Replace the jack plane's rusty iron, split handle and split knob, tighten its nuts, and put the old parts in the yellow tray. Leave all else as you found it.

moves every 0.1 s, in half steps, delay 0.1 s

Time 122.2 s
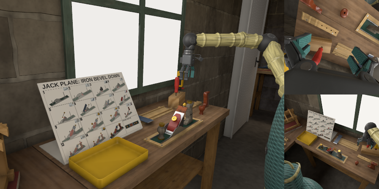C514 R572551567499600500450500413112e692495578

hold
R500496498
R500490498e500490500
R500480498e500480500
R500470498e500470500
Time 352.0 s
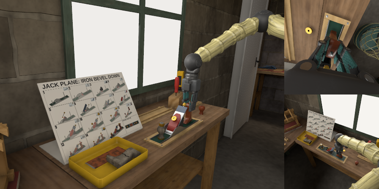C514 R564578506499600499577500436023e665466548

hold
R500496498
R500494498
hold
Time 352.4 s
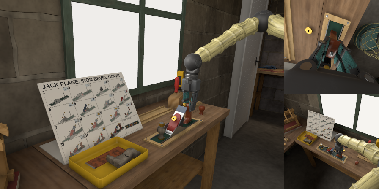C514 R564577507499600499577500436023e665466548

hold
hold
R500502500
R500504500
R500506498
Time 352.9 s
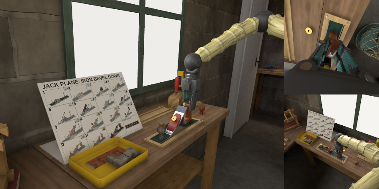C514 R564578507499600499577500436023e665466548

R500508498
R500510498
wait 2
R500506500
R500502500
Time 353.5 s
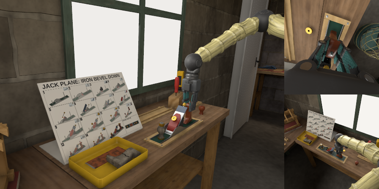C514 R565578507499600500577501436023e664466548

R500500500498500498500
R500496498
hold
R500496498
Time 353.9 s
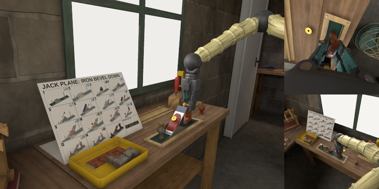C514 R564577507500600499577499436023e664466548

hold
hold
R500502500
R500504498
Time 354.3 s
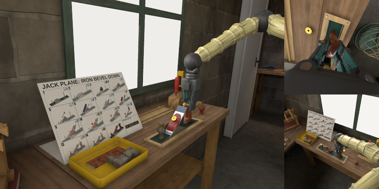C514 R564577507500600499577499436023e664466548

R500506498
R500506498
hold
hold
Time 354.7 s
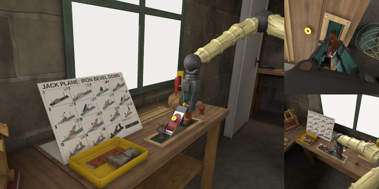C514 R564579507500600499577499436023e664466548

R500502498500500500518
hold
hold
R500498500
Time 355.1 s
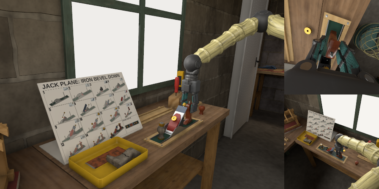C514 R564579506500600499577499436041e664467548

hold
hold
hold
R500488498e508502505
R500472498
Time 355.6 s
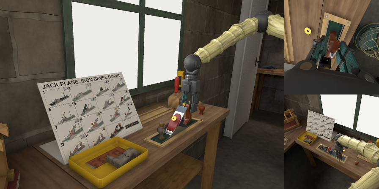C514 R564578507500600499577499436041e664467548

R502448498
R500430498502498500481
R492430495508492505500e518476497
R487442493513486509500e511476493
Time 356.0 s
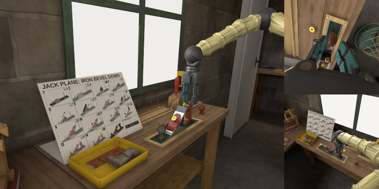C514 R564565506498600501578502438029e668462548

R485462491515484511500e501474488
R483474485515482511500
R480480470523476514500
R473480456533468517500
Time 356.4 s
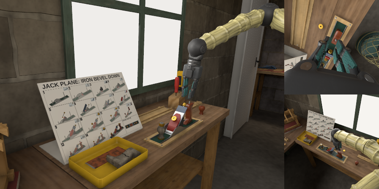C514 R560558503488598513586517451022e667456544

R465482437543460519500e444444443
R460488421551456520500e422440424
R459498413557456518500e401438400
R459506411559458515500e388454387
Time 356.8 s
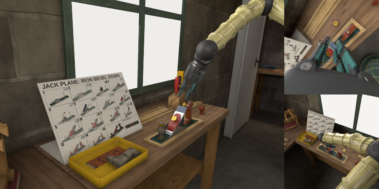C514 R553556490469588536591538485022e657446534

R461512413557464510500e386478389
R464514417556468508500e387488381
R468516423554472506500e390492369
R468518427554476504500e395500359
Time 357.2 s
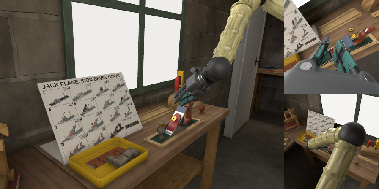C514 R544559470449561560586541530022e627439502

R467520431554478502500e401512356
R469524437556482500500e406524348
R470526442556486500500e414536347
R472526448552488500500e429544360
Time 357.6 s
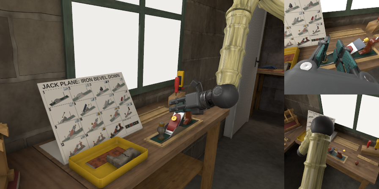C514 R537564456439533572579524556022e607444469

R475524458544492499500e445546383
R480520474536494499500e459544411
R485518489528496498500e471538438
R488516495522498500500
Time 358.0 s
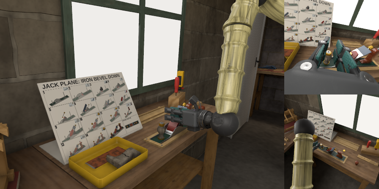C514 R533568450436514575577508564022e599451452

R490514499518500499500
R494510500512500499500
R498504502
hold
